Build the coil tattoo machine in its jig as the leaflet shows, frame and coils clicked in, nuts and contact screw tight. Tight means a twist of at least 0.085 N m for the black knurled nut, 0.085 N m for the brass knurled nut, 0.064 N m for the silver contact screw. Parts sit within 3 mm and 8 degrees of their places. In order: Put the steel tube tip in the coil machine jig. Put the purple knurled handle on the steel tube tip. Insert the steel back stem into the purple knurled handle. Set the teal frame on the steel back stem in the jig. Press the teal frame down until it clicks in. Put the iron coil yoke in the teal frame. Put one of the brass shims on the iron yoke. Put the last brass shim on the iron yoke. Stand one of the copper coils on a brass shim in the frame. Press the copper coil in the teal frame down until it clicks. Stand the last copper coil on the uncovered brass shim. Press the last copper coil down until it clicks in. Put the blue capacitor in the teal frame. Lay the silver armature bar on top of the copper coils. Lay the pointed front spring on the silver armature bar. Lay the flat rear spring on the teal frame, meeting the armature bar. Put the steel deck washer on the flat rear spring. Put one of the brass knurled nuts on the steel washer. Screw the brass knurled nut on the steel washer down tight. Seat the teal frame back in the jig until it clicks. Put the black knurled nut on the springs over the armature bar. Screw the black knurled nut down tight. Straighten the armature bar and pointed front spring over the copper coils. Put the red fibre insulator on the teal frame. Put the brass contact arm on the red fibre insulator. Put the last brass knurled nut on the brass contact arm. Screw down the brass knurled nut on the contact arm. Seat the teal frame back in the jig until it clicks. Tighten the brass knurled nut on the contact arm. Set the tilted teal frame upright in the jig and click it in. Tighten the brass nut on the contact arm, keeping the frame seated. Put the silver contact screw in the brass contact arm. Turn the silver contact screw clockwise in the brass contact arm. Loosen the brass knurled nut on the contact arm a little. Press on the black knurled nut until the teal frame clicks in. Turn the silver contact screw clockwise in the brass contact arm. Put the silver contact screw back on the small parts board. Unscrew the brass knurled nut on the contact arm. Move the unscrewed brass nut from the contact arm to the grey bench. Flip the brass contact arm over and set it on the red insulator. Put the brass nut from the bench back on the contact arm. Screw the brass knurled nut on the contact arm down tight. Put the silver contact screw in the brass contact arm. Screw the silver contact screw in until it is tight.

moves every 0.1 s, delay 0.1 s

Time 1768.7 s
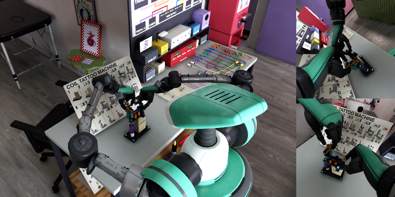C541 R490722497468590469425496566003t516534624i516560626m507544563r490543556l478542551e609691508 L473712487503600502424504435013t515473624i515434626m506456574r490460566l478461559e444675391

L500500499500496500500
L500499499500496500500
L500499500500496500500
L500499500500495500500
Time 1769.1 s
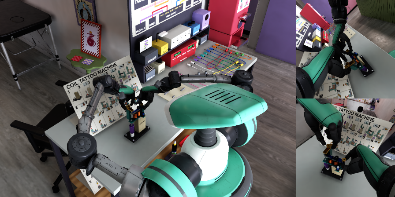C541 R490722497468590469425496566003t516534624i516560626m507544563r490543556l478542551e609691508 L473712487503600502427504431013t515473624i515434626m506456574r490460566l478461559e444674390

L500500499500495500500
L500500499500496500500
L500500499500496500500
L500499500500496500500
